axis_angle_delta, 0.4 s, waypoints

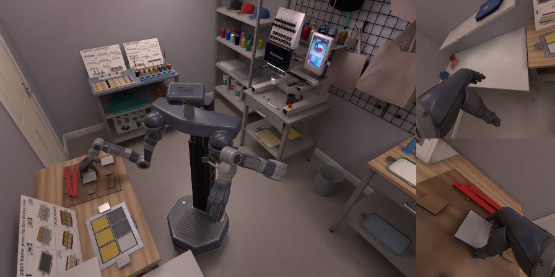R 350 -604 23, 2 -1 -100, 78 -63 3, 57, tips 15 -2 125, 15 97 126, 6 44 73, -10 40 65, -21 39 58. L 409 323 343, 0 0 -100, -100 0 0, 96, tips 15 12 123, 21 -106 124, 4 -106 125, -12 -107 122, -28 -104 102. Base. Camera 922 538 1203, -68 -33 -65, -43 90 0

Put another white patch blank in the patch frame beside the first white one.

right position: 0.3 0.7 2.6; rotation: -0.33 0.56 0.76 0.7; gripper: 4.2; thumb: 0.0 0.7 0.0; index: 0.0 -0.7 0.1; middle: 0.0 0.0 -0.4; ring: 0.0 0.0 -0.4; little: 0.1 0.1 -0.3
left position: 0.0 0.1 0.0; rotation: -0.09 -1.00 0.00 0.1
base: 0.1 0.0 0.0
